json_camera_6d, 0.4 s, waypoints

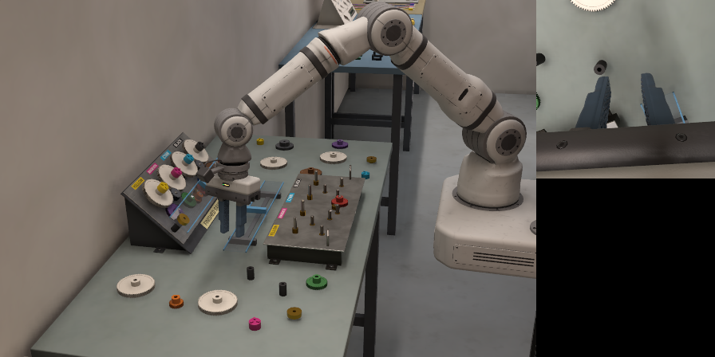R -77 108 1504, -2 95 31, -84 -19 51, 29. Base. Camera 823, -3 -91 -41
{"arm": {"position": [-0.077, 0.108, 1.504], "rotation": [-0.539, 0.248, -0.805, -0.842, -0.187, 0.506], "gripper": 0.029}, "base": [0.000, 0.000, 0.000]}

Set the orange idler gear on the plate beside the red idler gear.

{"arm": {"position": [-0.181, 0.178, 1.426], "rotation": [-0.481, 0.203, -0.853, -0.875, -0.169, 0.454], "gripper": 0.029}, "base": [0.000, 0.000, 0.000]}
